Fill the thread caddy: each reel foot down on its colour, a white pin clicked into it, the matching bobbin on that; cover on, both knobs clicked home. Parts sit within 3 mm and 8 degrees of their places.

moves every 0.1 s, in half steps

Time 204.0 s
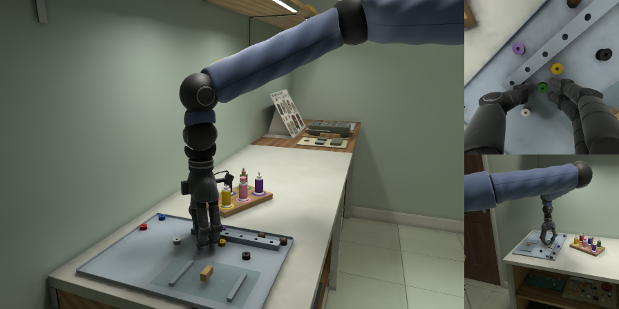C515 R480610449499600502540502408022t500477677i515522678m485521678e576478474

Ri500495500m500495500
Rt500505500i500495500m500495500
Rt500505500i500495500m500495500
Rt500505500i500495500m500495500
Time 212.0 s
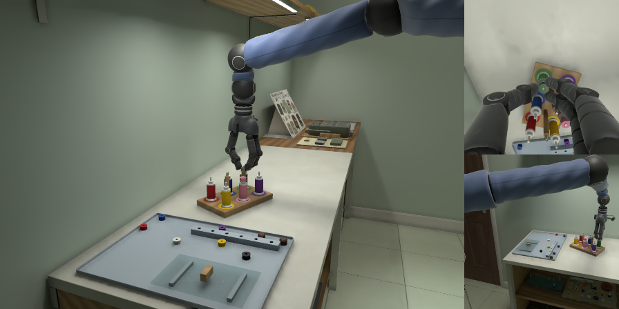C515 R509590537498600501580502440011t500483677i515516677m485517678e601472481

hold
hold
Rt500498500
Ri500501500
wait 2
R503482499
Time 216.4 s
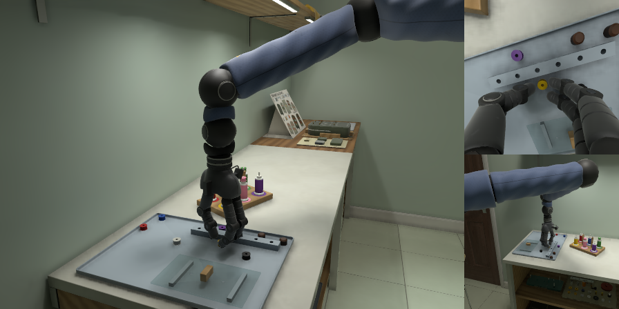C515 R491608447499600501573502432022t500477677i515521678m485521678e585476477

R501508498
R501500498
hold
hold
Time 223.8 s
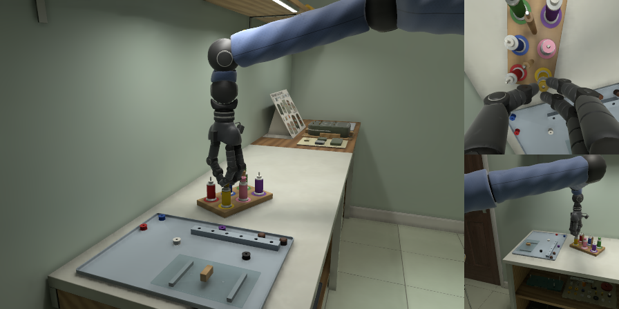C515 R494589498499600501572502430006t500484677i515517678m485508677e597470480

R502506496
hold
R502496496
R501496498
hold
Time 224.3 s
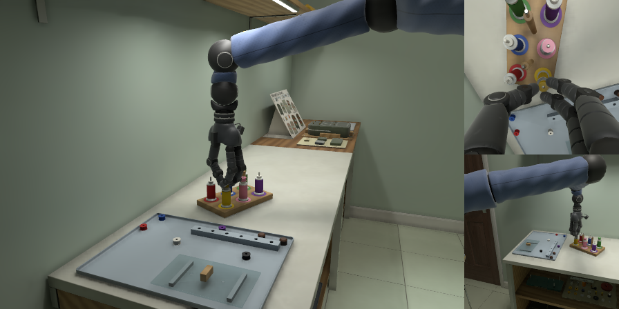C515 R494589498498600501572502430006t500484677i515517678m485508677e597470480

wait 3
Rt500504499i500494498m500499500
Rt500501499i500498499m500499500
Rt500499500i500501500m500501500
Rt500498500i500502500m500502500
Rt500497500i500503500m500504500
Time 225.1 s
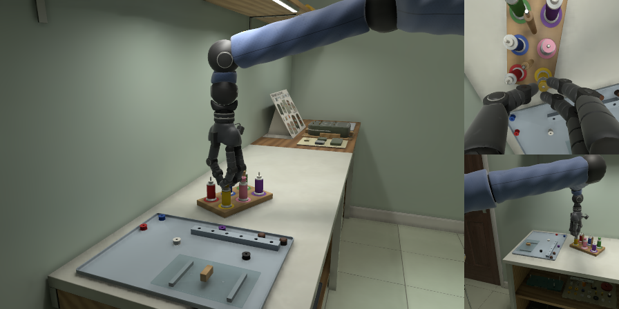C515 R494589498498600501572502430008t500482677i515519678m485508677e597470480

Rt500496500i500504500m500505500
Rt500496500i500504500m500510501
Rt500498500i500501500
Ri500498500
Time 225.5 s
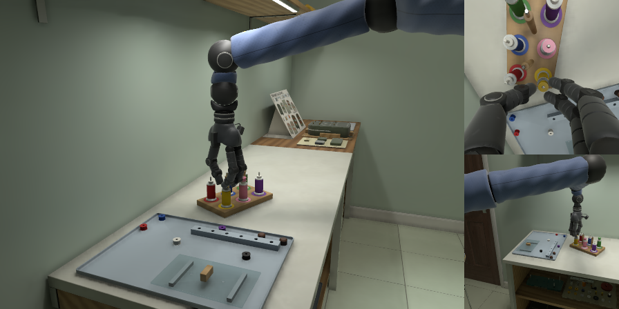C515 R494589498498600501572502430019t500478677i515522678m485517678e597470480

hold
hold
hold
R502484496
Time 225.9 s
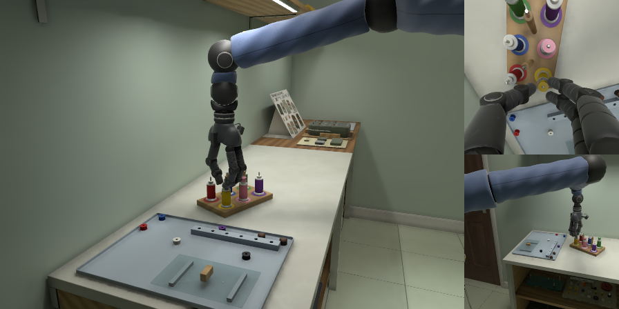C515 R494589498498600501572502430019t500478677i515520678m485519678e597470480

R502470496500502500500
R500462496500506500500
R494464493499512497500m500501500
R480472487495522496500
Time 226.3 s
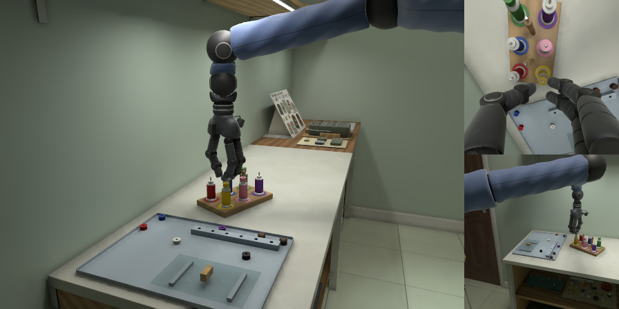C515 R493583498499600501568501427019t500478677i515520678m485519678e598468479

R463480479494532493500t500499500i500502500m500502500
R451488472494536493500
R446490468493536495500
R445494467493538497500e429502478
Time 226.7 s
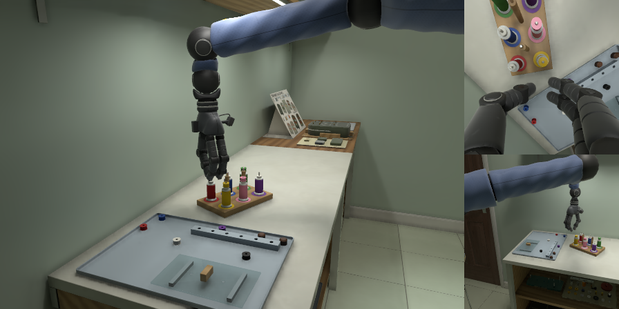C515 R482581492503600495546494411021t500478677i515522678m485521678e586468476

R441496465493538497500e423488471
R437500464493536497500e420498469
R437500464492536499500e431512474
R435502463492538499500e436528476
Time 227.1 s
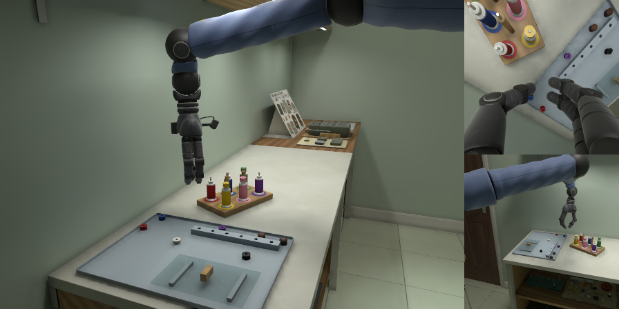C515 R469581485503599488520488403022t500477677i515522678m485521678e572467471

R437504464491538500500e442526477
R436506461491538500500e438518473
R439506465491536500500e442514472
R437506464492536503500e451520476
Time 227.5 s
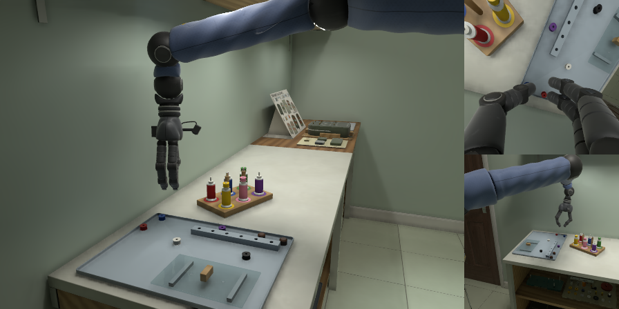C515 R457583479500598482497482402022t500477677i515522678m485521678e561470466

R440510463492538503500
R442512464492538503500
R443512466492536503500
R446516468491536505500
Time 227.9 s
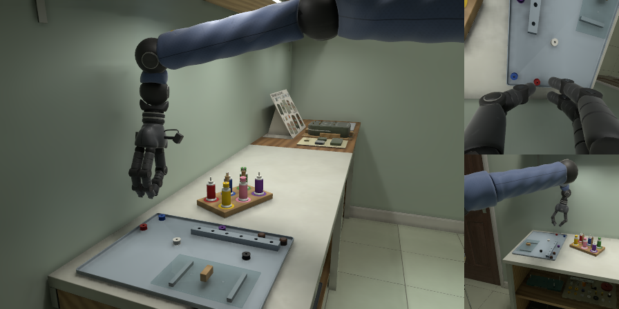C515 R444586472493597477471476408022t500477677i515522678m485521678e554476463

R452516470491536505500
R465520476493536506500
R474522480493532506500
R490520489496520505500
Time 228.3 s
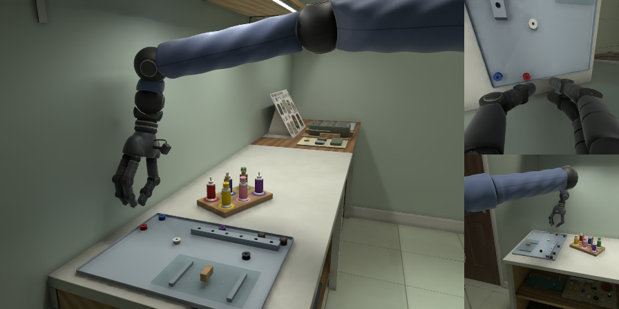C515 R435591467484595474448469420022t500477677i515522678m485521678e554483463

R498514495
R503508499
hold
hold
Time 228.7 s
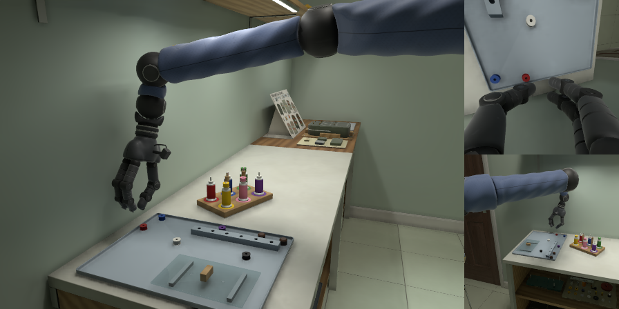C515 R435593467483595474447469421022t500477677i515522678m485521678e555485464

R502498496
hold
hold
R502508496
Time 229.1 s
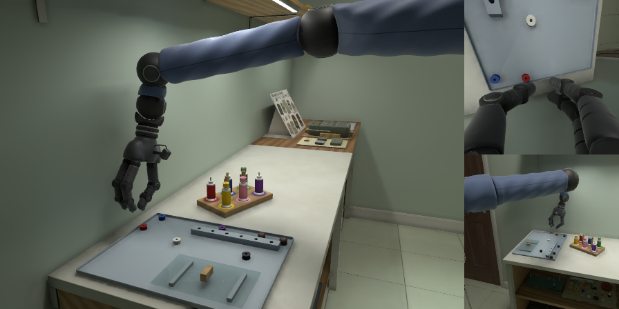C515 R435594467483595474447469421022t500477677i515522678m485521678e555486464

R502522496
R502536496
R503538499
R503532497
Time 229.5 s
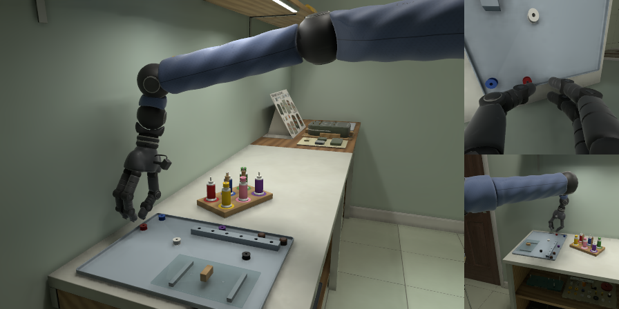C515 R435601467483595474447469421022t500477677i515522678m485521678e554489464

R502524496
R502514496
R501508498
hold
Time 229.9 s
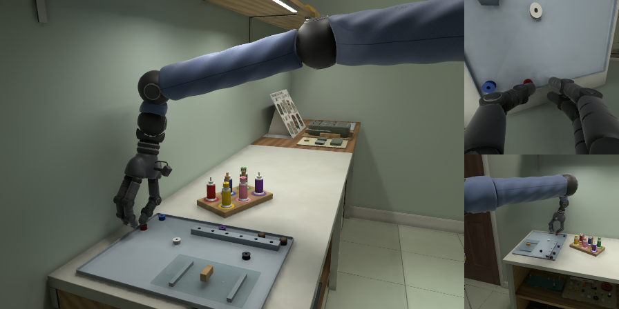C515 R435605467483595474447469421021t500478677i515522678m485521678e553492464

hold
Rt500499500
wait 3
R503498497
Rt500499500e490498493
hold
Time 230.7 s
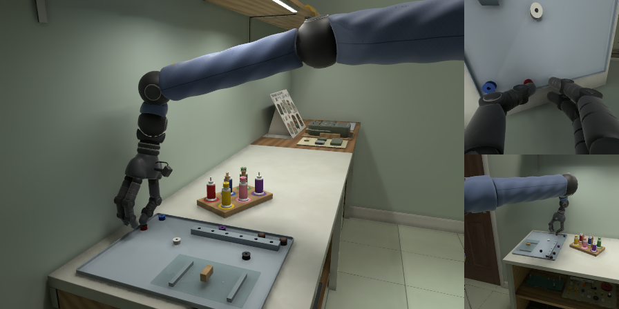C515 R435605467483595474447469421021t500478676i515522678m485521678e553492464

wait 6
Rt500498501
R502500496
hold
R509500495
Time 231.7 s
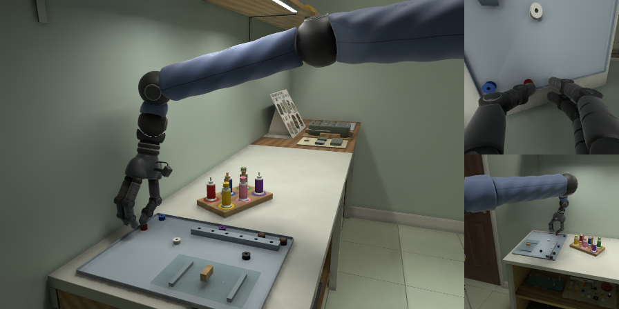C515 R435605467483595474447469421021t500478676i515522678m485521678e553491464

R517500492
R522500490
R520500489t500497501
hold
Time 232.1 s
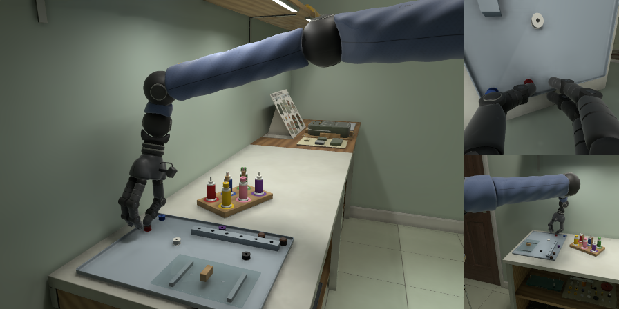C515 R438605465483595474447469421021t500478676i515522678m485521678e557491466

Rt500496501
hold
hold
R503490497
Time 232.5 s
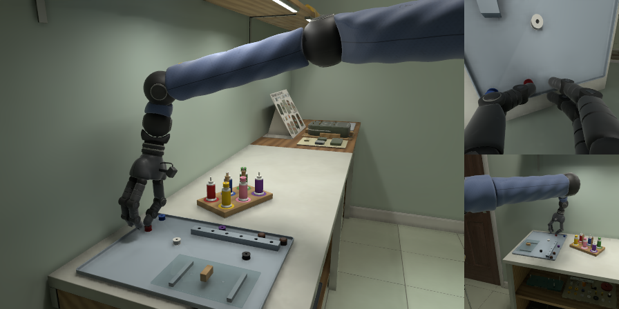C515 R438605465483595474447469421022t500477676i515522678m485521678e557491466

R503480497500498500500t500496502
R502472501505490498500t500498501
R504474502511480494500t500502500
R504476502515474491500t500503499
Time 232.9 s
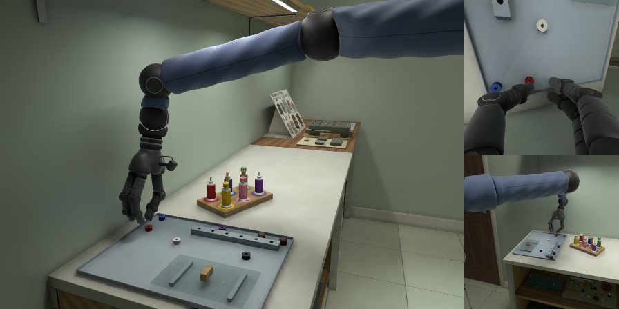C515 R439601466487597477454474415024t500475677i515522678m485521678e555487465

R503478503517470490500
R506476507519470491500
R508478506518470493500
R508480508520470494500
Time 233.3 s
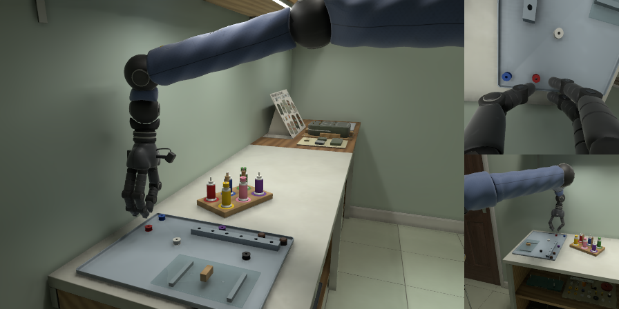C515 R440597468496599488473487405022t500477677i515522678m485521678e549480460

R507482505519470495500
R505486502519470495500e473472477
R505492502519472497500e478478481
R503500499512482497500
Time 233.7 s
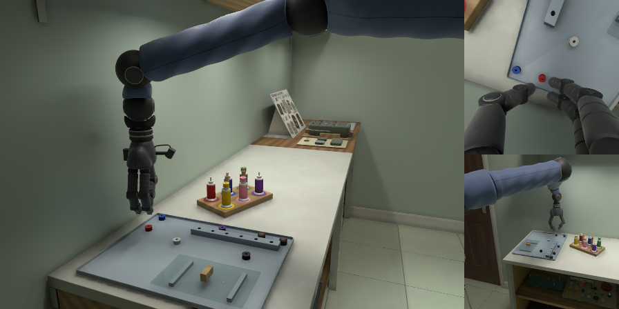C515 R441596469500600501493501400022t500477677i515522678m485521678e545474457

R503508499505492498500
R501508498
R503504499
hold
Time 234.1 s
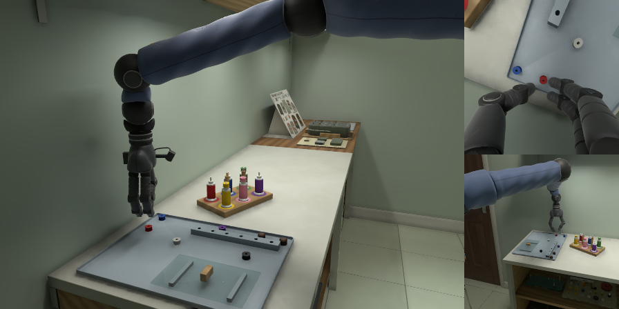C515 R441598470500600501495501400022t500477677i515522678m485521678e544474456

hold
hold
R502510496
R502524496
R502538496
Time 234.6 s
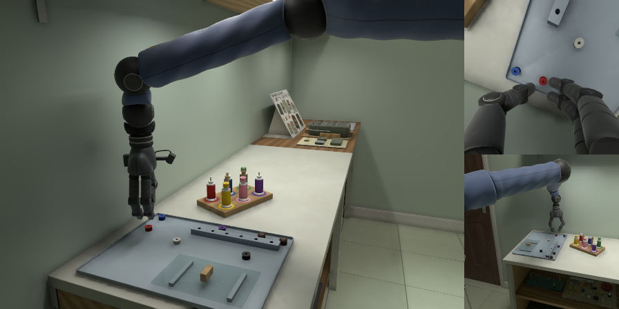C515 R441599470500600502495502400022t500477677i515522678m485521678e544476456

R502542496
R502536496
R502524496
R502514496
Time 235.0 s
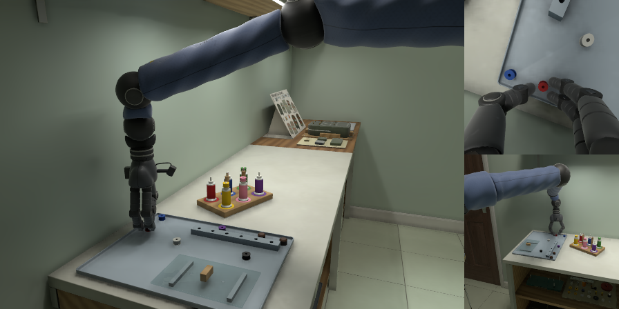C515 R441608470501600501495501400022t500477677i515522678m485521678e542481456

R502508496
hold
hold
Rt500505500i500496500m500496500
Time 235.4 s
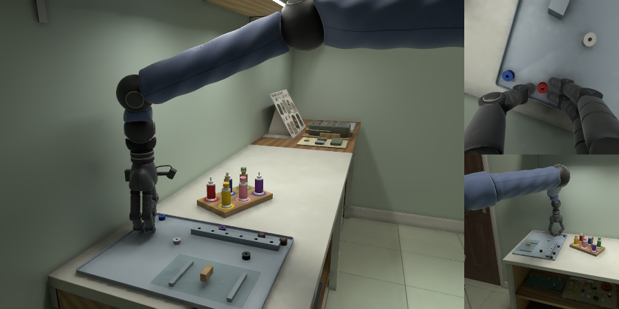C515 R441610469500600501495501400022t500477677i515521678m485521678e542482456

Ri500495500
Rt500505500i500495500m500495500
Rt500505500i500495500m500495500
Rt500505500i500495500
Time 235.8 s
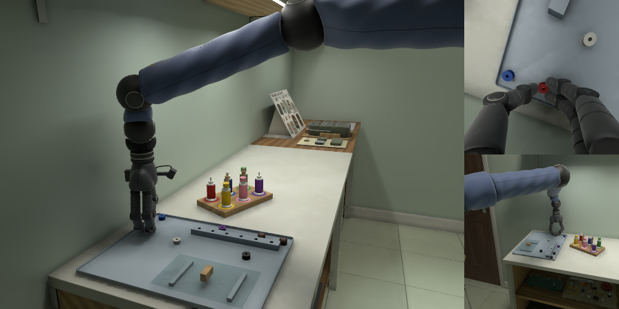C515 R441610469500600501495501400012t500482677i515517678m485516678e542482456

Rt500505500i500495500m500496500
Rt500502500i500499500m500499500
Rt500504498i500498499m500497499
Rt500506497i500496498m500496498
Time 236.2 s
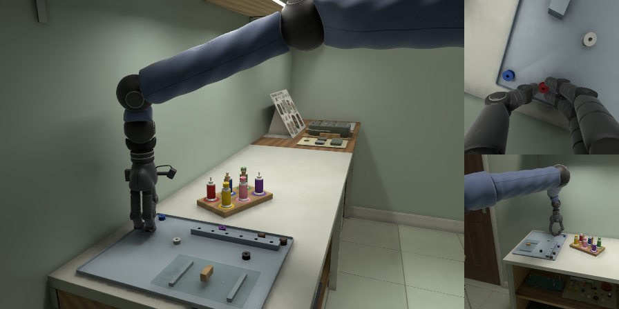C515 R441610469500600502495502400008t500484677i515515678m485515678e542482456

hold
Rt500507497i500494498m500495498
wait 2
R501486498
R503474499
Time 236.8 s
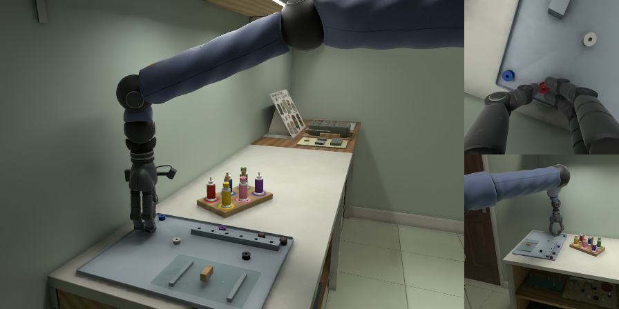C515 R441609469500600501495501400007t500485677i515514678m485515678e542482456

R506462501
R512460507
R523458521500502500500
R537454536e528476517
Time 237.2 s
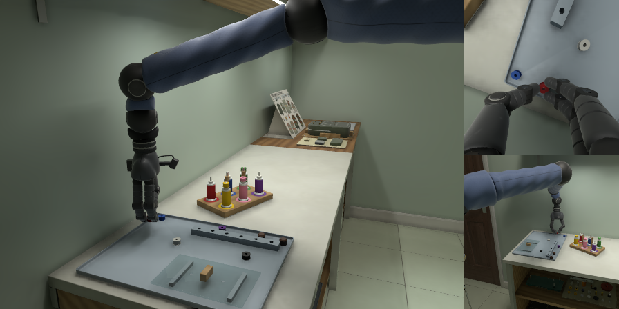C515 R443603471500600502495502400007t500485677i515514678m485515678e546477458

R552448551500502500500
R563448560
R570448570500502500500
R573450572
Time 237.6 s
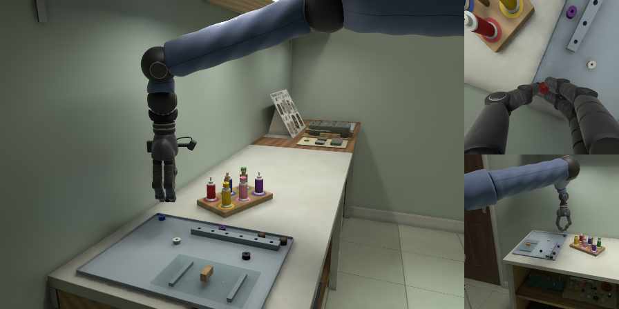C515 R454593482500600502494502400007t500485676i515514678m485515678e559471465

R574452574
R574454574501502498500e553482523
R574460574e548482519
R568464569
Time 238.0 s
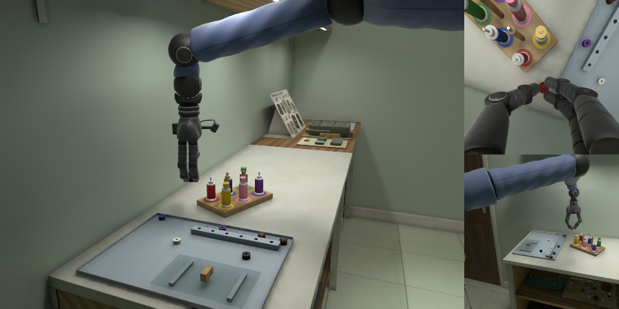C515 R471583500499600502492502400007t500485676i515514678m485515678e573466471

R561476560498502499500
R548482550
R537496536501502498500
R524506519
